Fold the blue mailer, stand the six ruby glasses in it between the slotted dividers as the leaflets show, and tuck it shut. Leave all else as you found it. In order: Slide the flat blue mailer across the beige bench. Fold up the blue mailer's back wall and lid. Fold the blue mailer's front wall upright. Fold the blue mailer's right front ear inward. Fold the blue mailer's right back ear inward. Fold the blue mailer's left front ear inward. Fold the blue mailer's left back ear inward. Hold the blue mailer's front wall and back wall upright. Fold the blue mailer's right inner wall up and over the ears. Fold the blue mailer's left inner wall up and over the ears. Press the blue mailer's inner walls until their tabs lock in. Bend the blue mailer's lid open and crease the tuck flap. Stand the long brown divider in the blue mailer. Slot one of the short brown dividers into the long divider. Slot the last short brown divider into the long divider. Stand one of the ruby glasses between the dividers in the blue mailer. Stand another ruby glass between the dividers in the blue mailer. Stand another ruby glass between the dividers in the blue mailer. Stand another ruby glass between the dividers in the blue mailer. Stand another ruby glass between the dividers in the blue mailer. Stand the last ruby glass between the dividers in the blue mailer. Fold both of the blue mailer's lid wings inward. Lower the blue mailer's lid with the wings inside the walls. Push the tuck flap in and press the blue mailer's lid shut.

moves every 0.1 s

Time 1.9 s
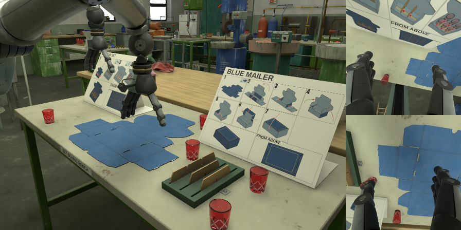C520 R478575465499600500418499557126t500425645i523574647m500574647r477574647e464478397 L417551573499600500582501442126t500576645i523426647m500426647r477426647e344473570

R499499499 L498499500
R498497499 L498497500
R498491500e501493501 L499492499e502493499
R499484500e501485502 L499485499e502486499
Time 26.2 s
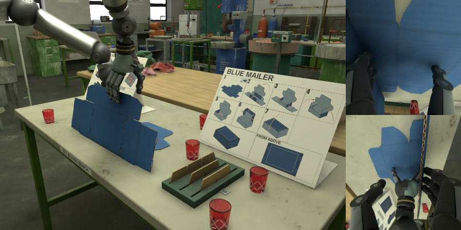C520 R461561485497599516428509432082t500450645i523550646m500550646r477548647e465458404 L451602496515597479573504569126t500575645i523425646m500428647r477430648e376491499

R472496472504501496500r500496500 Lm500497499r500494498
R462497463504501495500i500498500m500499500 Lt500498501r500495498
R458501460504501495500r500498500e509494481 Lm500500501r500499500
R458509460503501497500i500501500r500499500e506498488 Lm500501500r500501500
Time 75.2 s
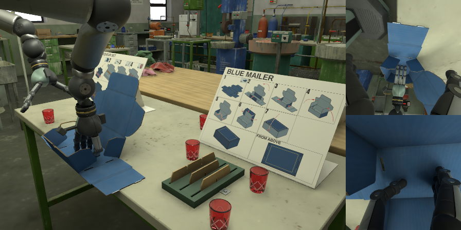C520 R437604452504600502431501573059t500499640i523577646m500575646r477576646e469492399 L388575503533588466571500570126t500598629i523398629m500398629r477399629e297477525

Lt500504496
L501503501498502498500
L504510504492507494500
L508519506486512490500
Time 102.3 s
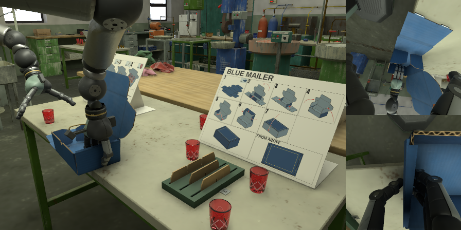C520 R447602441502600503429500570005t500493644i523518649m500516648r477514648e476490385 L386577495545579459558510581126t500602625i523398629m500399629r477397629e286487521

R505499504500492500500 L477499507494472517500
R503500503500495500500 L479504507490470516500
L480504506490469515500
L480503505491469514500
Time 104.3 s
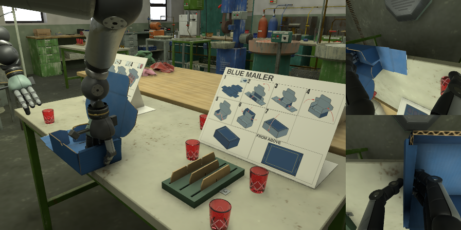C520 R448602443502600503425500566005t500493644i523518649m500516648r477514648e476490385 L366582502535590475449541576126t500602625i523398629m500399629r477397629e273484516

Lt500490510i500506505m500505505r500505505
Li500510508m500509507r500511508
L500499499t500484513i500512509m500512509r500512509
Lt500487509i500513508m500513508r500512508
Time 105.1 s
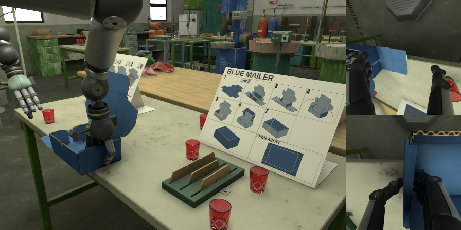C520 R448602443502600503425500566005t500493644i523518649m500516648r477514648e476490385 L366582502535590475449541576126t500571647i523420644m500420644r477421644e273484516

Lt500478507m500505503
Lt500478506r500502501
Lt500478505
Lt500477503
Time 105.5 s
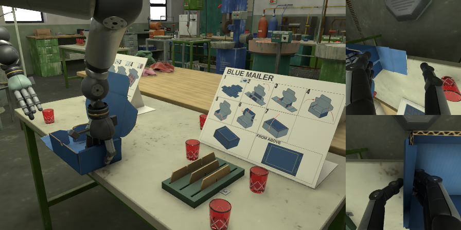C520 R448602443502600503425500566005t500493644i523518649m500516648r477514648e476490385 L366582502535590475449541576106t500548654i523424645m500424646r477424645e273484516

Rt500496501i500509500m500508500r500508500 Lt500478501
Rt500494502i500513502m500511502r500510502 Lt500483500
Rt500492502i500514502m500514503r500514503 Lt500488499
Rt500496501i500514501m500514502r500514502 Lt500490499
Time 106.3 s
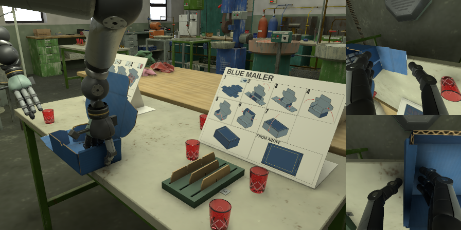C520 R448602443502600503425500566036t500489645i523546650m500543651r477541651e476490385 L366582502535590475449541576078t500520652i523424645m500424646r477424646e273484516

Ri500514499m500514499r500514499 Lt500495498
Rt500501500i500514498m500514498r500514498 Lt500494498
Ri500513498m500514498r500514498 Lt500495497
Ri500511498m500514497r500514497 Lt500495497
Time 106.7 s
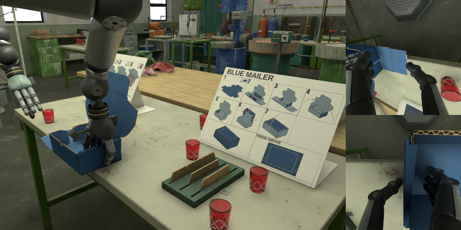C520 R448602443502600503425500566052t500490645i523562649m500560650r477558650e476490385 L366582502535590475449541576072t500514650i523424645m500424646r477424646e273484516

Ri500508498m500511497r500512497 Lt500495497
Ri500507499m500509498r500510498 L499501500t500495497
Ri500506499m500507499 L495510506500500495500t500494497
Rm500505499r500505499 L489522514499501489500t500494497
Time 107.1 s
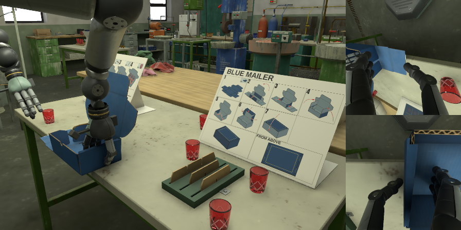C520 R448602442502600503425499566064t500490645i523572647m500572647r477570647e476490385 L365585504539588475451543576067t500509646i523424645m500424646r477424646e272484515

Ri500505499m500505499r500505499 L483536522498501484500t500495496
R499499498500500499500i500504499m500504499r500505499 L482545525498502482500t500496497
R501500495499503498500m500503499r500505499 L485551519496503484500t500496496
R502501491498506496500 L492552511494504488500t500496496
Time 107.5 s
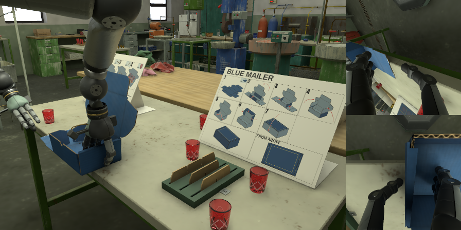C520 R448602441504600502427502568068t500490645i523576646m500576646r477576646e476490385 L359605513558575467466558574061t500503642i523424645m500424646r477424646e270490513

R502505490497506496500 L498548504494503492500
R501509491498505497500t500501500 L501541499495502495500t500498498
R501509495499503498500t500501499 L501530497497501497500e523524503
R500511497499502498500i500497501 L501522497
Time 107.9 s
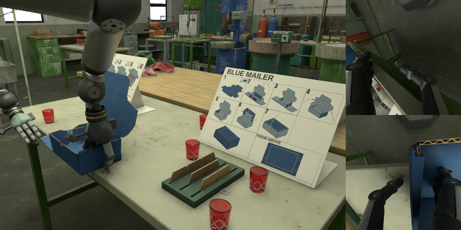C520 R449604439506600500431504572069t500491644i523579644m500578645r477577646e476491385 L359621513562568460473566570059t500501640i523424645m500424646r477424646e282503516

R500511498t500501499i500494502m500497501r500498500 L501511499500500499500
Ri500492503m500495502r500499499 L501504500500500500500
Ri500490505m500493503
Rt500501499i500492504m500491503r500498500
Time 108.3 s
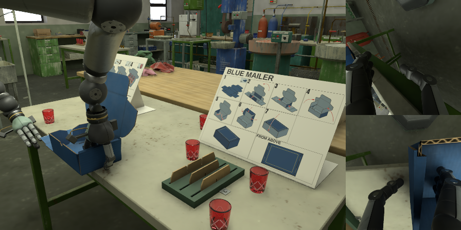C520 R449604439504600502431502572068t500492644i523578645m500577645r477576645e476491384 L360623513562568460473566570059t500501640i523424645m500424646r477424646e284505516

Ri500494503m500490504r500498501 L500498499
hold
L504499496
L510500491
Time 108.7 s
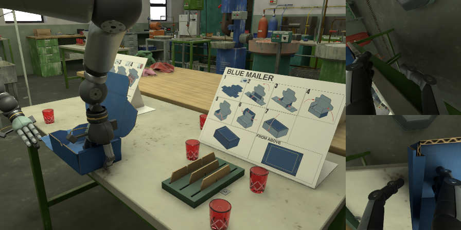C520 R449604439504600502431501572065t500493643i523577645m500576646r477575645e477491383 L361623512562568460473566570059t500501640i523424645m500424646r477424646e284505516

Ri500498501m500501500r500501500 L517499485
L522496481
Ri500496502 L520487483
Ri500493503r500499501 L512475489
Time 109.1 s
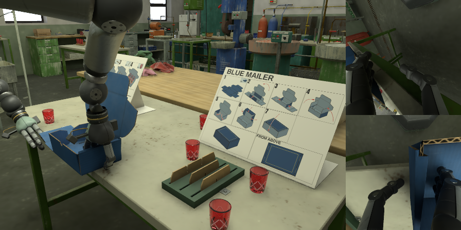C520 R449604439504600502431501572068t500493643i523579644m500578645r477577645e477491383 L369620505562568460473566570059t500501640i523424645m500424646r477424646e285505516

Rt500499501i500493504m500497501r500497502 L506469491499499504500
Rm500495502r500496503 L504472489496498511500
L505476486495498516500
L507479485495497518500r500499500
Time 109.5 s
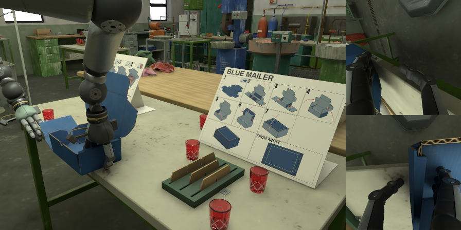C520 R449604439504600502431501572067t500492644i523578645m500577645r477576647e477491383 L370608500550576459459563566059t500501640i523424645m500424646r477425646e282497517

Rt500501500i500498501m500498501r500503498 L511482485498496517500r500498499
Ri500499500r500505497 L516485488503495513500r500497499e514492507
Ri500501499m500497501 L518487492506495509500r500496498e516494507
Ri500500499m500495502r500505497 L517491495506496506500
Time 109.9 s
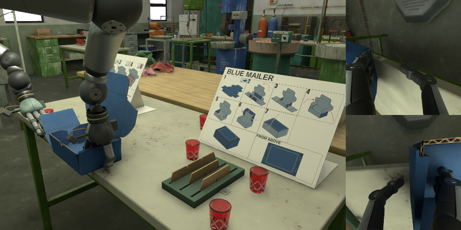C520 R449604439504600502431502572068t500493644i523580644m500578645r477579645e477492383 L376602496539585466444551565059t500501640i523424645m500424646r477424646e287494520

Rt500501498i500497501m500494502r500504497 L512495497504497503500r500496498
Rt500502497i500493503m500492503r500501498 L505497498r500496498
Rt500500499i500495503m500497501r500495502 Lr500496498
Rt500499501i500494504m500496502
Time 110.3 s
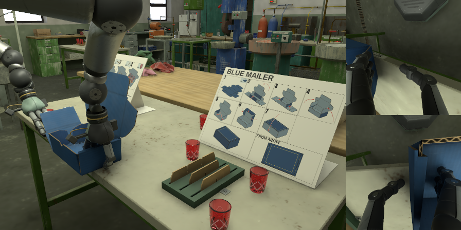C520 R449604439504600502431502572066t500494642i523579644m500578645r477579644e477492383 L378602496538587469442549565059t500501640i523424645m500424646r477423646e290494521

Rt500498502i500495503m500495503
Rt500497503i500493504m500494504 L504498500501500501500r500497498
Rt500498502i500490505m500492504r500498502 L509494500r500498499
Ri500488505m500491504r500496503 L514490499
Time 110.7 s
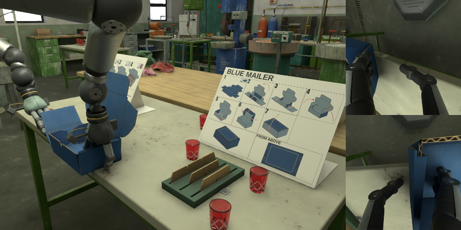C520 R449604439504600502431501572068t500491645i523578646m500577646r477576646e477491383 L380600496537588470442548566059t500501640i523424645m500424646r477424645e291494521

L517487500r500498500
L520484501r500498500
L519483502
Rt500504497i500500499m500505497r500505497 L519482501499500500500
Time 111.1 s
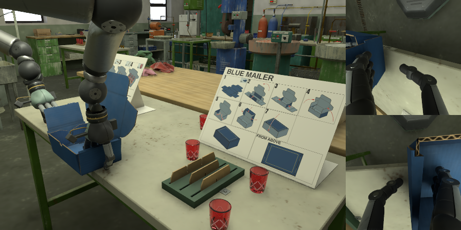C520 R448604439504600502431501572067t500490645i523577646m500575647r477575647e477491383 L388594497537588470442548566059t500501640i523424646m500424646r477424646e296493523

Rt500503497i500502498 L521480498497500499500
Ri500503498m500505497r500505497 L523481492496500498500r500497498
Rt500502498i500498500m500504497r500504497 L524485484496500497500r500495497
Rt500500501i500493503m500500499r500501498 L524493478495501496500i500499500r500495497
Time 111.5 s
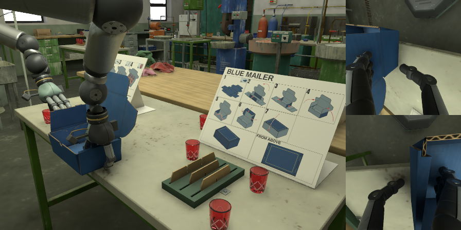C520 R449605438505600502431502572069t500494642i523581642m500581643r477580644e477492383 L399586492540584465444553563059t500501640i523426646m500424646r477421645e301492524

Rt500499501i500489505m500496501r500498500 L524503476494501495500i500498500r500498498e518510500
L521510478499500499500r500502501e525510500
Rm500495504r500495504 L518513480507499505500i500495499r500504502e535505501
Rt500498501m500495503r500497502 L513511485514499512500i500496499e547501500
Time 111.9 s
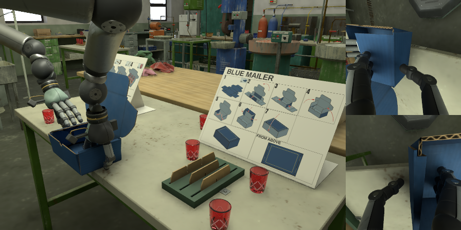C520 R449604439504600502431502572067t500493643i523579644m500578645r477578645e476491384 L407591483538586467442550564059t500501640i523421645m500424646r477422645e311495524

L508508490519499517500i500498498e558494498
Rm500494504r500498502 L504509494521498520500i500495497
Rt500499501m500493504r500497502 L503514497521498522500i500497497
Rt500502498r500496502 L502517498518499519500t500498499i500501500
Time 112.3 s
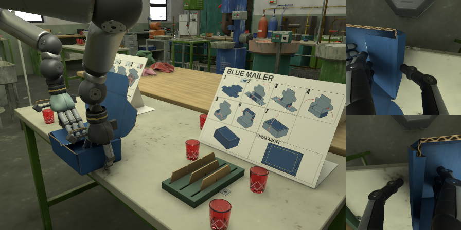C520 R449604439505600502431502572068t500491644i523578644m500577646r477576646e477491384 L408596482512599494432513572061t500501640i523418643m500423645r477423645e338493521

L502517499512499513500t500496497i500505502
L501513499507500507500t500494496i500505503m500502501r500501501
L500507499503500503500t500492494i500504502
Lt500492495r500504502
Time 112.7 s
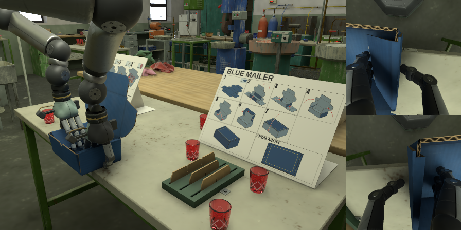C520 R449604439505600503431501572065t500494642i523578645m500577647r477576646e477491383 L408599482503600502431501572058t500500638i523422645m500424646r477422645e350495516

hold
hold
hold
Lt500502504i500501500m500501500r500500499
Li500512504m500512504
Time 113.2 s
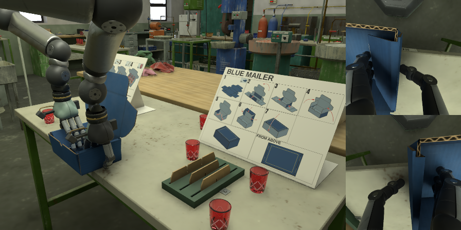C520 R449604439505600503431501572065t500494642i523578645m500576647r477576646e477491383 L408600482503600502431501572057t500500638i523423646m500424646r477423646e351495516

Lt500501504i500514505m500514505
Lt500498501i500514505m500514505
Lt500493497i500514504m500514504
Lt500490493i500514503m500515503
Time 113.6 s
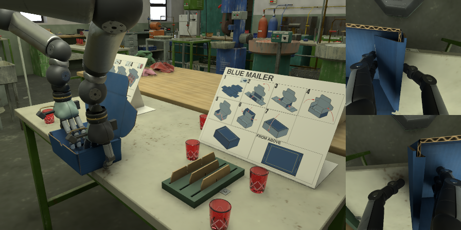C520 R449604439505600503431501572065t500494642i523578645m500577646r477576646e477491383 L408600481503600502431501572050t500504643i523435650m500436650r477423645e351495516

Lt500490494i500515503m500515503
L500500500t500491493i500515502m500515502
Lt500491494i500515502m500515502
Lt500491493i500515501m500515501
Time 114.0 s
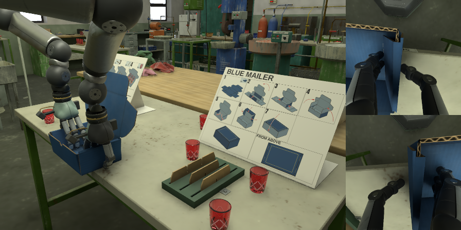C520 R449604439505600503431501572065t500494642i523578645m500577646r477576646e477491383 L408600482503600502431500572033t500500640i523450652m500450653r477423645e351495516

hold
hold
hold
Lt500502502i500494498m500494498r500505501
